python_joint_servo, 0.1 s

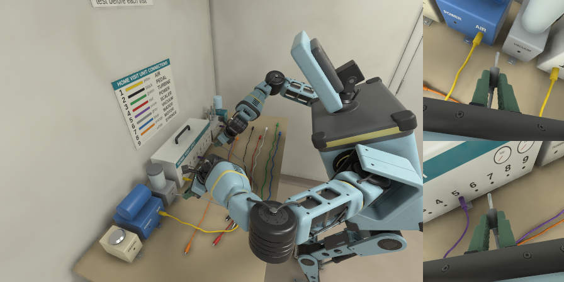R joints 138 9 -118 91 69 -71 -78, 626 -53 115, 62 -17 -76, -25 -97 2, 14. L joints 130 53 -109 106 56 -67 -104, 625 315 113, 62 16 -77, 23 -97 -2, 14. Torso joints 402. Base. Camera 284 757 729, 35 -75 -56, -93 -37 -9
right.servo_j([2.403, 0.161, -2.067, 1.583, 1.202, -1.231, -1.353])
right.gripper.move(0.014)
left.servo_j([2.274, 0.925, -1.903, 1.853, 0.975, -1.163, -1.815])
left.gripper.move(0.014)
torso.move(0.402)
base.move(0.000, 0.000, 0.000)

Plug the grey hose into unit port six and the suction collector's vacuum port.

right.servo_j([2.332, 0.183, -2.087, 1.544, 1.114, -1.082, -1.472])
right.gripper.move(0.000)
left.servo_j([2.202, 0.875, -1.907, 1.774, 0.957, -1.017, -1.918])
left.gripper.move(0.000)
